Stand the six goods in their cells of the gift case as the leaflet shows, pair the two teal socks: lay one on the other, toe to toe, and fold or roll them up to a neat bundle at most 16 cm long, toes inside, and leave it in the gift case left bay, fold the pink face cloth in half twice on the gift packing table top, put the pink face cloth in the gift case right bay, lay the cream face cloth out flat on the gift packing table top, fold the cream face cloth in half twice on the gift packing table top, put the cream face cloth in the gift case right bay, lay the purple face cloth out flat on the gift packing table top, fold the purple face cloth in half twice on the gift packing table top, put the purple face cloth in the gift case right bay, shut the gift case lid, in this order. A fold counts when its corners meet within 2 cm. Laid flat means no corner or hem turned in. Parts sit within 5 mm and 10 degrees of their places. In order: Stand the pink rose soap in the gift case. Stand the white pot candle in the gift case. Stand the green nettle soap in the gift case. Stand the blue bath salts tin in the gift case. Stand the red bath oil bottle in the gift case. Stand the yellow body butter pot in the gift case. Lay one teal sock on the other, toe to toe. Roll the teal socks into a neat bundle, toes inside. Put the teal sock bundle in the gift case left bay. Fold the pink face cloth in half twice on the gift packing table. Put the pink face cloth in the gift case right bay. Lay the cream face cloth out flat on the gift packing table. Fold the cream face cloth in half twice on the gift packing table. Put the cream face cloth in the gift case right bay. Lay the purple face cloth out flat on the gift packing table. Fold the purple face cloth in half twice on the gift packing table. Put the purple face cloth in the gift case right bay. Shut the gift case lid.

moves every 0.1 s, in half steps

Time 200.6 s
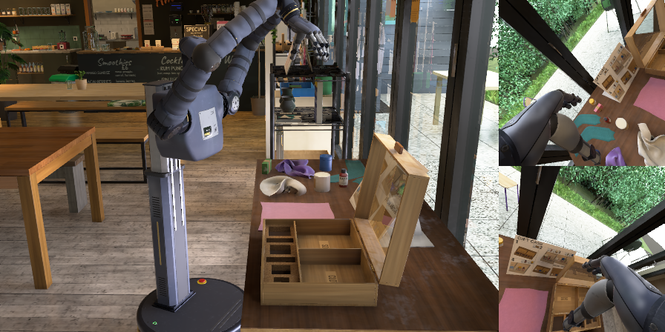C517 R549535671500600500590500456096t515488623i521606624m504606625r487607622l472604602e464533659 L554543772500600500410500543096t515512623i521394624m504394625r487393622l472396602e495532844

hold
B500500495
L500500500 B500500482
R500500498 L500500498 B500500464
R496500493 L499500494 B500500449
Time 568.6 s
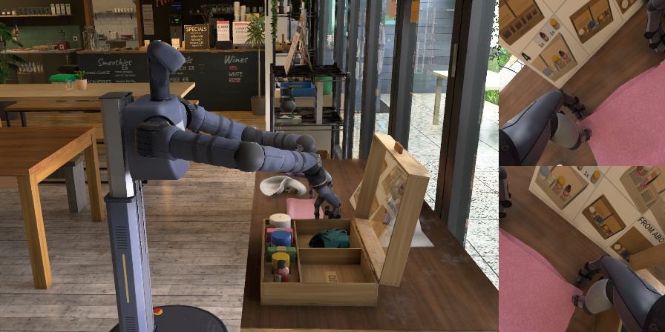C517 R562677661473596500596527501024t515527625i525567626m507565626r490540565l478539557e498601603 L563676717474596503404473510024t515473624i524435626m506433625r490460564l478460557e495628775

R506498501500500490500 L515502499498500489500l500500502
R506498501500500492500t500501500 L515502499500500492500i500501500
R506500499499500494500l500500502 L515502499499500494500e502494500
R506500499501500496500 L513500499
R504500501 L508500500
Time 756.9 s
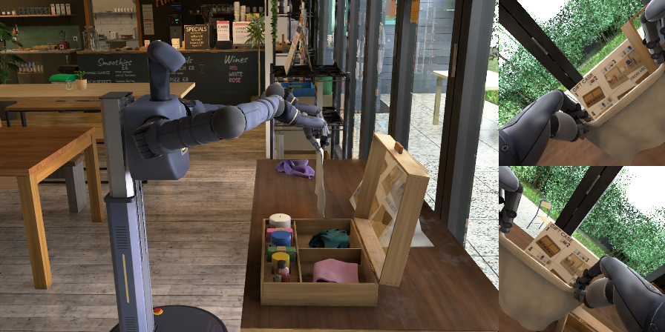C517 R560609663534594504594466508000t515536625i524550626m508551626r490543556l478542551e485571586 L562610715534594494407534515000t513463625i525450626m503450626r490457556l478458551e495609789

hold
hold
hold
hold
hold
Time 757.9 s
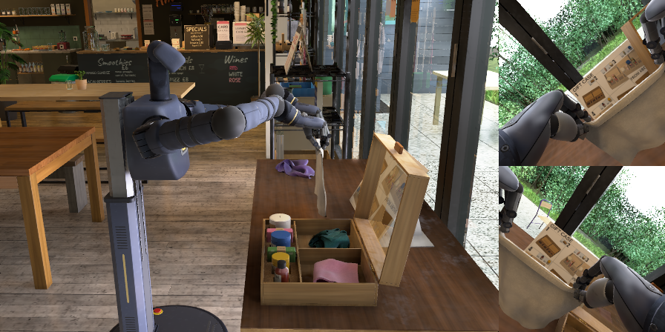C517 R560609663534594504594466508000t515536625i524550626m508551626r490543556l478542551e485571586 L562610715534594494407534515000t513463625i525450626m503450626r490457556l478458551e495609789

hold
hold
hold
R507504497 L508502502500500500500
R517504497 L516504503
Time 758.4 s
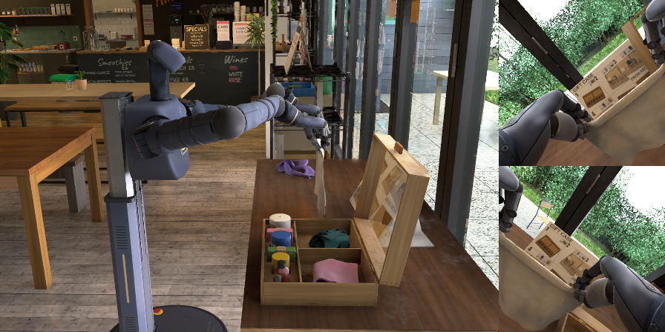C517 R561610663534594504594466508000t515536625i524550626m508551626r490543556l478542551e485571586 L563610715534594494407534514000t513463625i525450626m503450626r490457556l478458551e495609789

R529506498 L528506504
R539508500 L538508504502500500500
R547510498500502500500 L548508504
R554514497 L554512505500498500500
R549522498498502500500e517508524 L548520506
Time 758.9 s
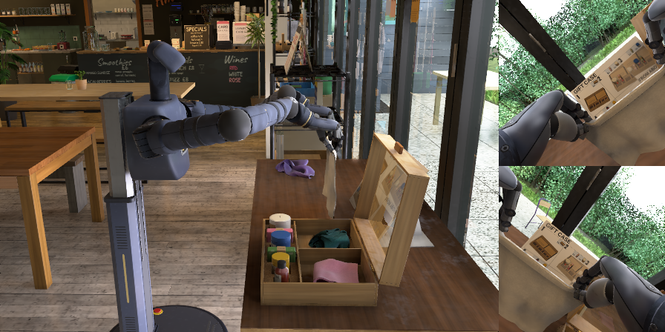C517 R572612664534594503594466507000t515536625i524550626m508551626r490543556l478542551e489574590 L574612716533594495407534513000t513463625i525450626m503450626r490457556l478458551e497609785

R535528499498502500500 L534530505
R502532498 L501534506502500500500
R469534500500502502500 L470534506
R451532498499502504500 L450530506502500502500
R447528497499500506500 L446526505503500505500e482508527
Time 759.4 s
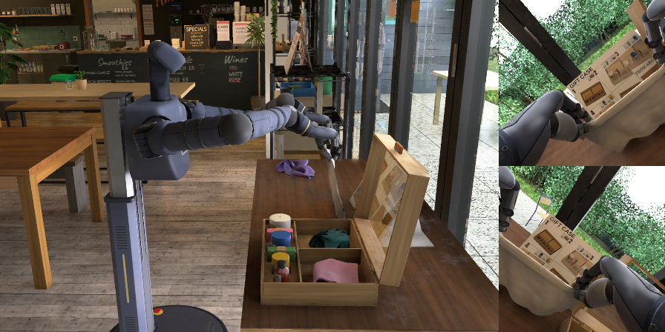C517 R568620664532595503594468507000t515536625i524550626m508551626r490543556l478542551e490576591 L570620716532595495406533513000t513463625i525450626m503450626r490457556l478458551e495613787

R447530499499500506500 L450528506503500507500
R451534498499502506500 L452534506501502506500
R453538498499502506500e494506489 L454538504501502506500
R453540498498500508500e494508489 L454540504503500507500
R455540499498500508500e496510491 L454540504503500507500
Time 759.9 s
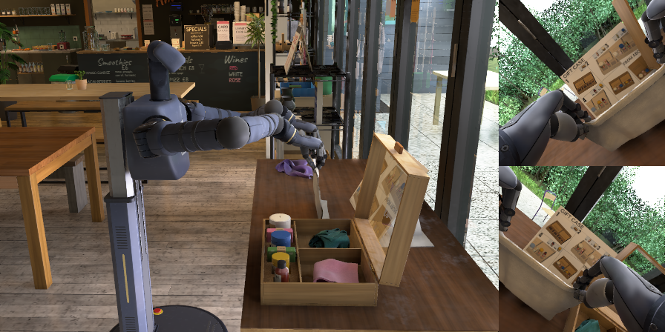C517 R555629665527596503596473507000t515536625i524550626m508551626r490543556l478542551e488578587 L557629717528596496405528513000t513463625i525450626m503450626r490457556l478458551e491616792

R458542497e497512493 L456542505503502507500
R458544497499500506500 L458544503503502507500
R459546499498500508500 L460546504501500506500
R459546499499502506500 L460546506501500506500
R460546497499502506500 L460546506503502507500
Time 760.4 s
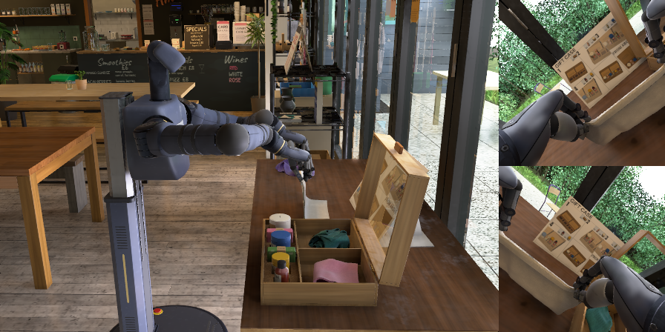C517 R544640665523597502597477507000t515536625i524550626m508551626r490543556l478542551e488583585 L546640717523597497404523513000t513463625i525450626m503450626r490457556l478458551e486622795

R460548497 L460546504503502507500
R462548498499500506500 L460546504501500506500
R462548498e502518500 L460548504
R462546498499500504500 L460546504501502504500
R465540499499500504500 L464540505503502505500
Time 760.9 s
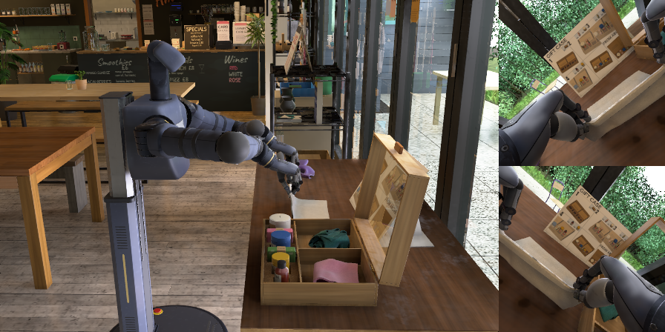C517 R534652665519598502598481507000t515536625i524550626m508551626r490543556l478542551e488588585 L536651718519598497403519514000t513463625i525450626m503450626r490457556l478458551e480627798

R472532498 L471534504501500504500
R480524498 L481526502
R486518497498502502500 L487516501502502502500
L493508503
R497504497500500502500
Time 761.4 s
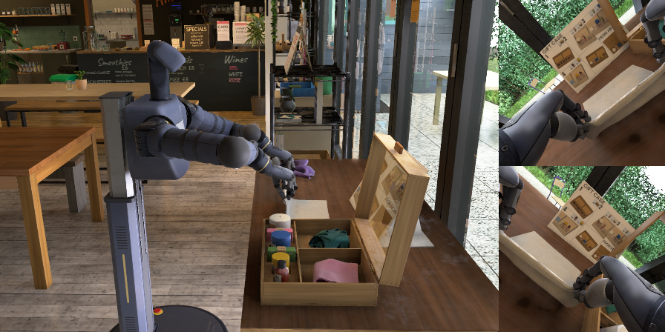C517 R530656666518598502598482507000t515536625i524550626m508551626r490543556l478542551e488592585 L532656718518598497403518514000t513463625i525450626m503450626r490457556l478458551e478629799

hold
hold
hold
hold
R495506497 L495508503502500502500
R490512498500502502500 L489512504
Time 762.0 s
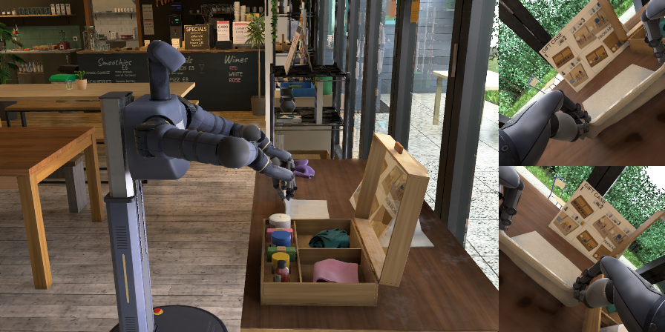C517 R530657666517598502598483507000t515536625i524550626m508551626r490543556l478542551e488592585 L532657718517599498402517513000t513463625i525450626m503450626r490457556l478458551e478629799

R482520498499502506500 L485520505501500504500
R475524501499502506500 L480526506501500506500
R471530502498504508500e506510510 L474532507502500509500e490502510
R469534502498504508500e507514514 L470536508502500509500
R467536501498504508500e506518510 L470536508502500509500
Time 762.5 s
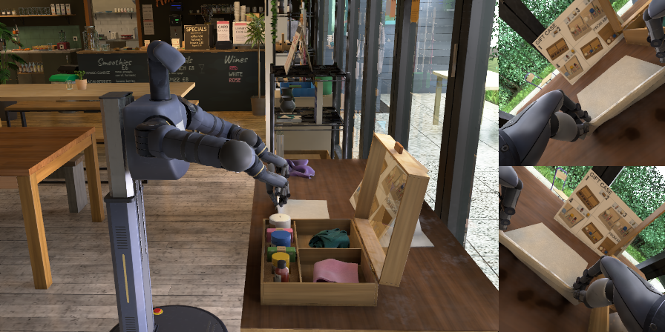C517 R523664666512599501599488505000t515536625i524550626m508551626r490543556l478542551e490595586 L526664719512599498401512513000t513463625i525450626m503450626r490457556l478458551e475631800

R465536501498504510500e506518510 L470538506502500511500
R465536501498502510500 L470536506502500511500
R467536501500502510500 L468536507502500511500
R467538501499502512500 L468538507503500513500
R467538501497502512500 L470538508503502513500
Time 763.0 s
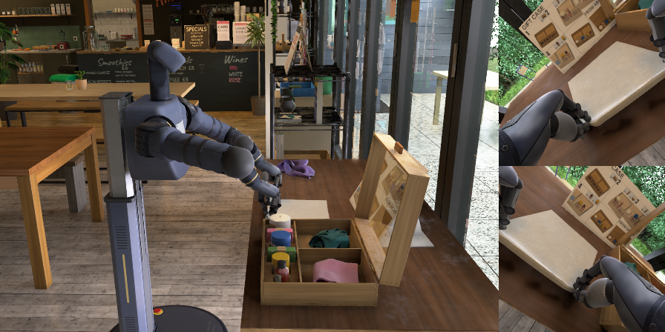C517 R514673668502600501600498503000t515536625i524550626m508551626r490543556l478542551e491601589 L517673720502600500401502512000t513463625i525450626m503450626r490457556l478458551e472634801

R473536500498502510500 L476534507502502511500
R482530500498502508500 L482530506
R486522497499502506500 L487522505501500506500
R490514498499500504500 L491514504
R495510497 L495508503
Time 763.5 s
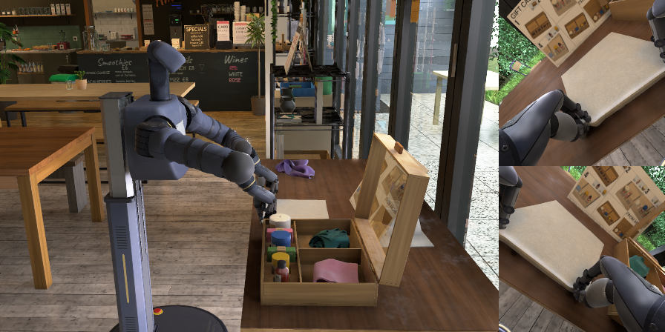C517 R510678668497600500600503502000t515536625i524550625m508551625r490543556l478542551e491605590 L514678720497600500401497512000t513463625i525450626m503450626r490457556l478458551e470635802

hold
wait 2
R493506496t502522492i498492497m497493496r500500501e502496502 L495504503502502502500t504479492i496509497m502509495
R488504497499500504500t501508496i500504500m499504498r500499502l500500502 L491502504t503493497i499497500m503498498r500502504l501502502
R488504497t500492499i501516501m499516500r500499505l501497505 L489502504501502504500t502509499i499484501m502485500r500503508l500501504
R490502498499500504500t500485499i501518499m500518499r500498505l501496506 L491502504t502515499i500481500m501483499r500502506l500502505
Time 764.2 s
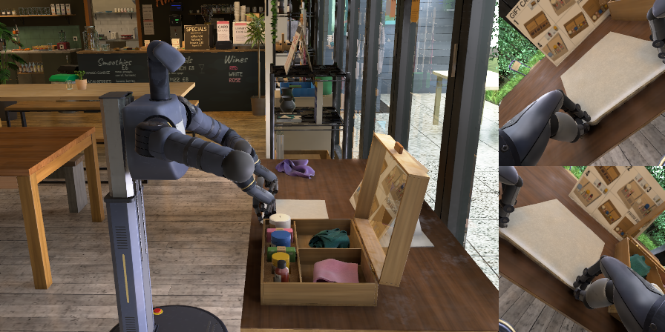C517 R509678668496600500600504502003t516538624i524554626m507557625r490542558l478541553e491604590 L513678720496600500401496512002t515463624i525446627m505446625r490459560l478460553e470635802

R492500498t499482500i499516499m499517500r500499504l501498506 L491500502501500504500t500517500i499481499m502480500l500501504
R494498501500500502500t500489500i499511499m499508500 L492498500t500510500i499488498m502489500r500500502l500500502
R494498501t500497500i499505500r500500502l500501503 L492498500i499496499m501495500r500500502l501500502
R494496501500500502500r500500502 L492498500500502502500r500500502
R494496501499500504500r500500502 L494498501501502504500m500501500r500500502l501500502
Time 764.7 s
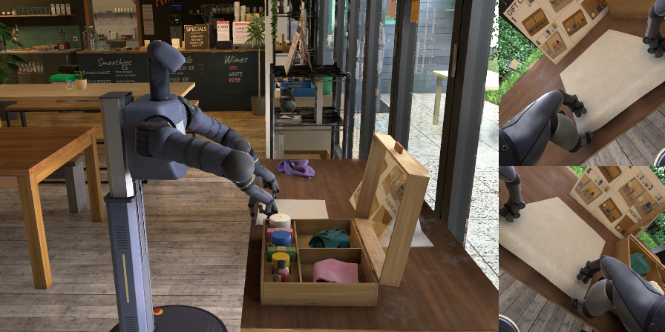C517 R507678668494600500600506502035t515521624i524571625m506572625r490541563l479539559e491604590 L511678721494600501401494512035t515478624i523428625m506428625r490460564l478461557e469635803

R494498501r500500502 L496498501l500500502
R496498499502500502500 L496498499500500502500
R496496499r500499501 L496496499
R498490500500500502500r500499501 L498490500500500502500
R498484500 L498484500
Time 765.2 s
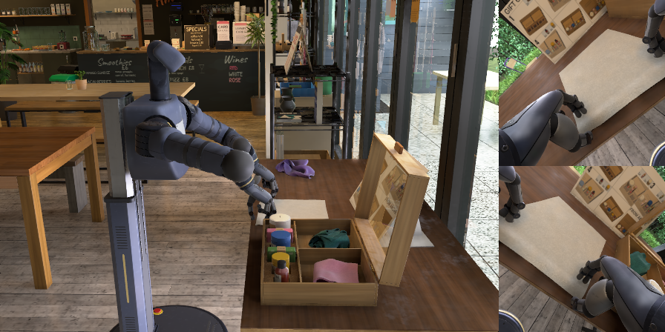C517 R506677667491600500600509502035t515522624i524571625m506572625r490540566l478539560e491603589 L510677721492600501401492513035t515478624i523429625m507429625r490460566l478461559e470634803

R500476500 L500476500
R500470500 L500470500
R500466500 L500466500
R500466500e500476498 L500466500
R500472500e500478498 L500470500
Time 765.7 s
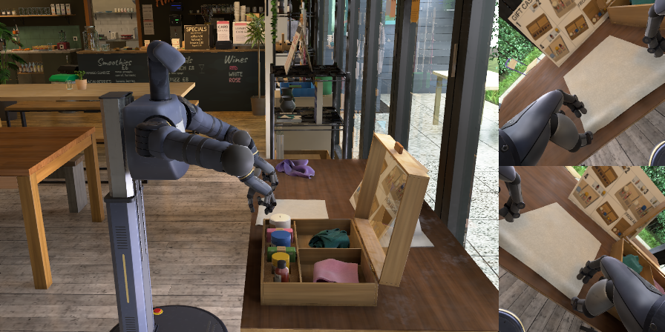C517 R506669667491600500600509502035t515522624i524571625m506572625r490540566l478539560e491598588 L510669721492600501401492513035t515478624i523429625m507429625r490460566l478461559e472632802

R500478500e500484500 L500478500
hold
R500496500
L500500500
hold
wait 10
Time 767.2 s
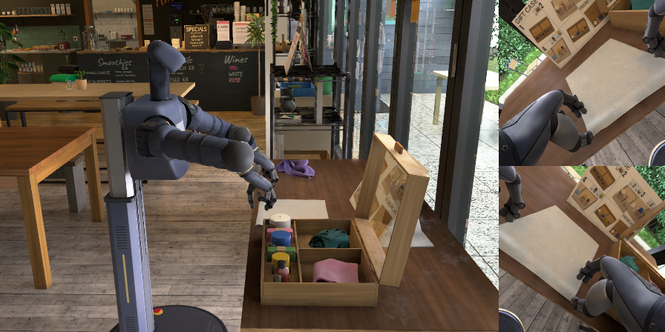C517 R506666668491600500600509502035t515522624i524571625m506572625r490540566l478539560e491596588 L510666721491600501401491513035t515478624i523429625m507429625r490460566l478461559e473631802

R500504500500500498500 L498504500500500498500
R498510502501500496500 L498508502501500496500
R498516502499500494500 L496514501499500494500
R498520502500500490500 L496520501498500489500
R495524503501500488500 L493524503499500487500e483506511
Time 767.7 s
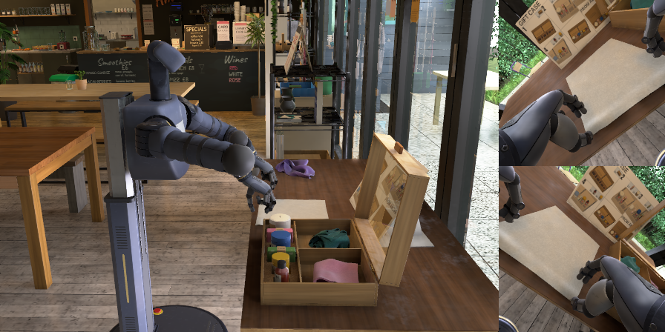C517 R506670668497600500600503502035t515522624i524571625m506572625r490540566l478539560e491599589 L509670721498600500401498513035t515478624i523429625m507429625r490460566l478461559e471632803

R495530503501500488500 L493528503499500487500
R497534503501500488500 L495534503499500487500
R498536502500500490500e503526513 L495536503498500489500
R498532502499500494500e503520513 L496532501
R498526500e501516506 L498526502499500496500
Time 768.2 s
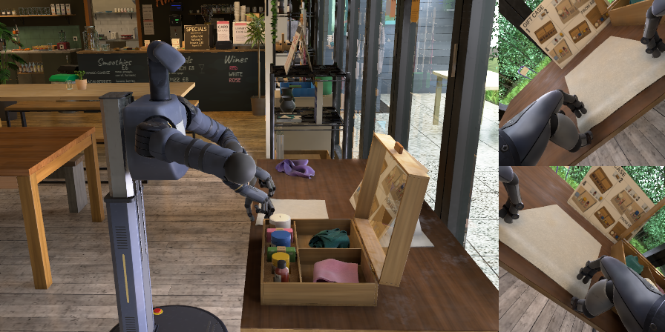C517 R505678669506600500600494502034t515522624i524571625m506572625r490540566l478539560e492606592 L508678722506600499401506513035t515478624i523429625m507429625r490460566l478461559e465635805

R500518500500500498500e500512502 L500518500
R500510500e499508504 L500512500
hold
Lt500499500
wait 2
R504502499t500504500i500496500m500496500 L504504501t500496500i500504500m500504500
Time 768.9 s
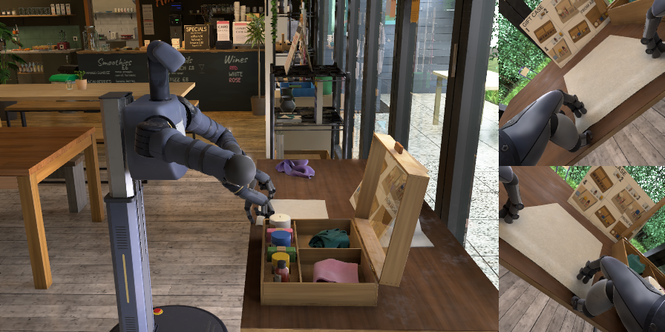C517 R505680669507600500600493502034t515523624i524571625m506572625r490540566l478539560e492608593 L508680722507600499401507513034t515478624i523429625m507429625r490460566l478461559e464636806

R506502499 L506504499
R508502500500502498500i500496500m500496500 L508504500500500498500m500505500
R508502500t500504500i500496500m500496500 L508504500t500496500i500504500m500505500
R508502500500500500500i500496500m500496500 L508502500t500496500i501504500m500504500
R510502500500500502500t500504500i500496500m500496500 L510502500500498502500m500504500
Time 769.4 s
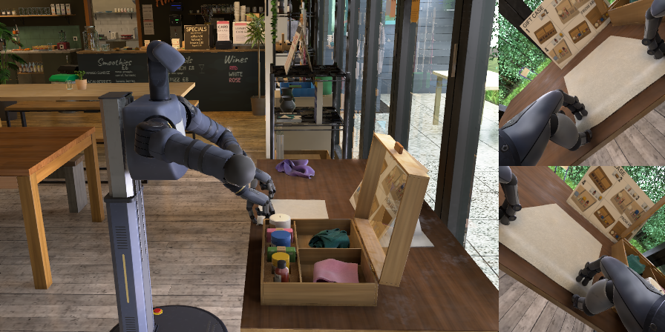C517 R507680669507600500600493501023t515527624i524565625m506565625r490540566l478539560e492608592 L510680722508600499401508513024t515475624i523435625m507436625r490460566l478461559e465636805

R510500500499500506500t500504500i500496500m500496500 L511502498501498504500t500495500i500504500m500505500
R510500500500500508500t500504500i500496500m500496500 L511500498501500506500i500504500
R510500500500500510500t500504500i500496500m500497501 L510500500502500509500t500495500m500504500
R508498500499500512500t500504500i500497501m500497501 L508500500501500513500t500496500i500503501m500504501
R506500499500500510500t500504500i500497501m500497501 Lt500495500i500503501m500504501
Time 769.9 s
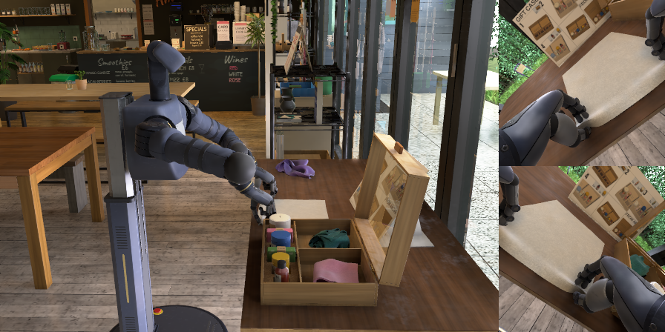C517 R509680669499600500600501501011t515533624i523559625m506559625r490540566l478539560e492606592 L512680722501600500401501512012t515469624i524441625m506442625r490460566l478461559e467635804

Rt500504500i500496500m500496500 Lt500495500i500504500m500504500
Rt500504500i500495500m501496500 L500502500t500495500i500505500m500505500
Rt500505500i500494500m501495500 L500502500t500494500i500506500m500506500
Rt500505500m500495500 Lt500493500
Rt500507500i500493499m500495500 Lt500492499i500506499m500506499
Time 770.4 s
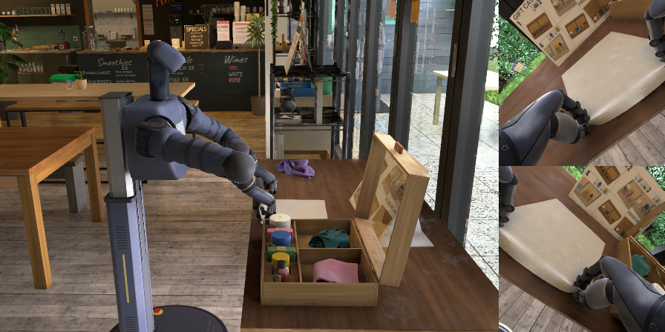C517 R509679669497600500600503501004t515535625i524553626m507554626r490540566l478539560e492605591 L512679721500600500401500512004t515466626i524448626m507447626r490460566l478461559e468635804

Rt500503499i500493498m499494499 Lt500494498i500504499m499503498
Ri500497499m500493499 Lt501485495i498506498m499508496r500500499l501500499
Rt500514496i498493498m499494497r500500499l500500499 Lt502477492i497509496m498511494r500500497l501500497
Rt501523493i497492497m499492495r500500497l501500497 Lt502473490i496511496m499513494
Rt502529490i496489496m498490494 Lr500500497
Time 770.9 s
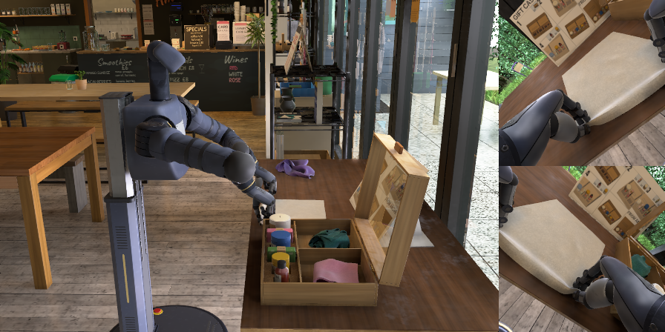C517 R509679669497600500600503502001t516535626i525551626m506551626r490540565l478539559e492605591 L512679721500600500401500512001t515465625i524449626m507448626r490460564l479461557e468635804

Rm499490494r500500497 Lr500500497l501500498
Rr500500497l501500497 L500504500502500502500t502473490i498511495l501500498
Lr500500497l500500498
Rr500500497 Lr500500497l500500498
R500502500r500500497l500500498 Ll500500498
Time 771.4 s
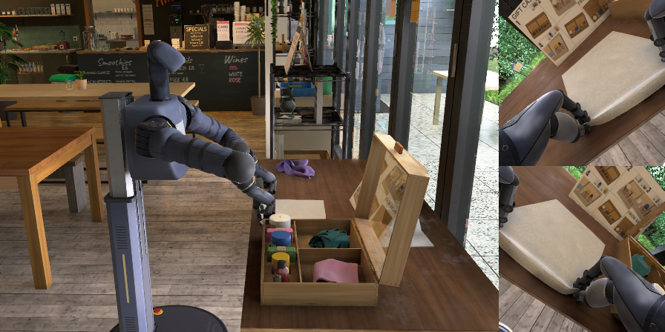C517 R509679669497600500600503501000t515535626i524551626m507551626r490540560l479539555e492605591 L512679721499600500401499512001t515465626i524449626m509449626r490460560l479461554e468635803

R502500498500500498500l500500498 L502500500500500498500r500499497l500499498
R504494499499500496500r500501498l500500498 L506494499499502494500l500499498
R509486498500502492500r500501498l500501498 L513484499500502492500
R515478499501502488500e502486498 L518474500498502491500r500499499l500499499
R521472496500502490500r499501499e502480500 L525466497498502491500
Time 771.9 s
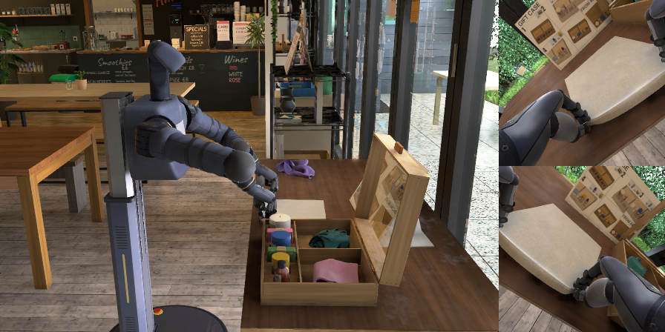C517 R511677668503600500600497501000t515535626i524551626m507551626r491541557l479540552e492604591 L515676721504600499401504513001t516465626i524449626m509449627r490459557l478459552e469634804

R528466496499502494500l500501499e501474496 L531464497r499499499l500499499
R532464495r499502499 L536464495r499499499
R534464493l500501499 L536464495502500502500
R532464495502498502500 L534464495501500504500r500499499
R532462495501498504500 L536464495501500504500
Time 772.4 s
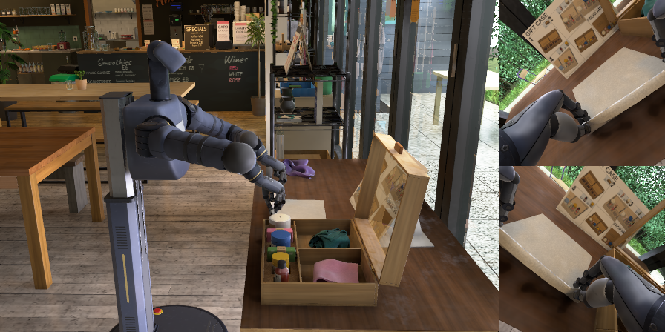C517 R520667667505600500600495500000t515536626i524551626m507551626r490542556l478542551e491597589 L524666720504600499401504514001t516465626i524449626m509449627r490458556l478458551e475631801

R532462493499500506500 L536464495501500506500r500499500
R532464493499500506500 L538466494501500506500
R536468493500500508500 L542470495500500508500e532478482
R541474490500500510500e498472500 L544476493502500511500
R545480489499500512500 L547484492502500511500
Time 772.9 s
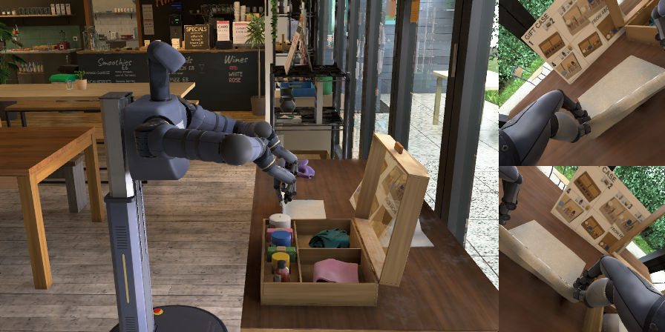C517 R529658665498600500600502500000t515535626i524551626m507551626r490543556l478542551e490590587 L535658718497600501401497514001t516465626i524449626m509449627r490457556l478458551e483625796

R547490490501500515500 L549492490501500513500
R547502490501500515500 L551502491501500515500
R547510490501500515500 L551510491503500515500
R545518491501500515500 L549518492503500513500
R543522491499500514500 L544524493501500513500
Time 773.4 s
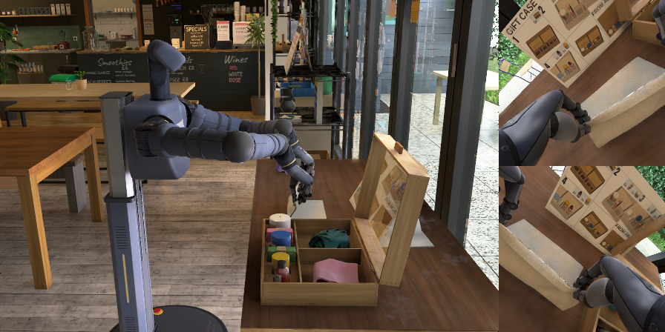C517 R541659662483599501599517500000t515535626i524551626m507551626r490543556l478542551e492589590 L548659716483599503402483514001t516465626i524449626m509449626r490457556l478458551e491624786

R536522493500500510500 L538522496502500511500
R528520496500500508500 L529518496500500508500
R519514496499500506500 L521514496501500504500
R513508497 L513508499
R504504499500500500500 L506504501500500500500
